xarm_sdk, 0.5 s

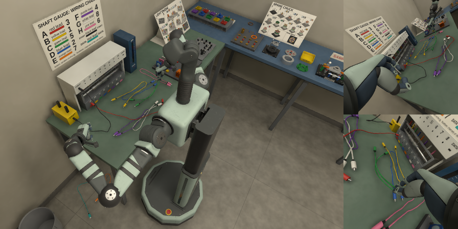R 420 -372 956, -10 15 -98, 83 56 0, 0, tips 14 35 105, 15 45 106, 5 38 54, -9 36 48. L 392 302 1100, 5 -41 -91, -67 67 -33, 14, tips 14 -21 90, 14 -58 92, 5 -37 62, -8 -34 56. Base. Camera -227 671 2106, 27 -56 -79, -84 -53 8
right.set_servo_cartesian([419.6, -372.3, 956.1, -179.7, -10.4, 123.7])
right.set_gripper_position(0)
right.move_thumb(13.9, 35.3, 105.0)
right.move_index(15.1, 45.4, 106.3)
right.move_middle(5.4, 37.7, 53.5)
right.move_ring(-8.9, 35.7, 47.6)
left.set_servo_cartesian([392.3, 301.9, 1100.1, -159.9, -14.0, -140.2])
left.set_gripper_position(145)
left.move_thumb(14.2, -21.1, 90.3)
left.move_index(14.1, -58.1, 91.6)
left.move_middle(4.6, -36.7, 62.3)
left.move_ring(-8.2, -33.6, 55.6)
base.move(0.0, 0.0, 0.0)

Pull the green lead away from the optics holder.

right.set_servo_cartesian([410.9, -420.2, 894.3, -179.8, -10.2, 123.7])
right.set_gripper_position(2)
right.move_thumb(13.3, 47.3, 100.9)
right.move_index(15.9, 30.9, 101.1)
right.move_middle(5.4, 37.7, 52.5)
right.move_ring(-8.9, 36.7, 46.6)
left.set_servo_cartesian([392.2, 301.3, 1100.3, -159.9, -14.0, -140.2])
left.set_gripper_position(140)
left.move_thumb(14.3, -21.0, 90.3)
left.move_index(13.9, -58.0, 91.2)
left.move_middle(4.6, -36.9, 62.5)
left.move_ring(-8.2, -33.3, 55.6)
base.move(0.0, 0.1, 0.0)
